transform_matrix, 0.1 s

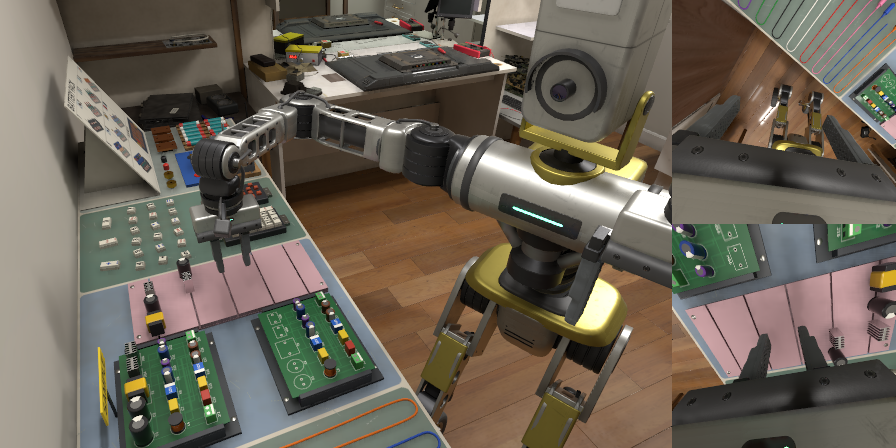R 353 -431 80, 0 1 -100, 91 -42 -1, 37. L 361 180 327, 0 0 -100, 0 -100 0, 110. Base. Camera 742 162 639, -62 -54 -57, -66 75 0
right matrix: 0.424 0.906 -0.004 0.353 0.906 -0.424 0.007 -0.431 0.004 -0.007 -1.000 0.080; gripper: 0.037
left matrix: 1.000 0.001 -0.001 0.361 0.001 -1.000 -0.003 0.180 -0.001 0.003 -1.000 0.327; gripper: 0.110
base: 0.000 0.000 0.000

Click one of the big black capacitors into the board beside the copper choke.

right matrix: 0.423 0.906 -0.002 0.367 0.906 -0.423 -0.001 -0.477 -0.002 -0.001 -1.000 0.079
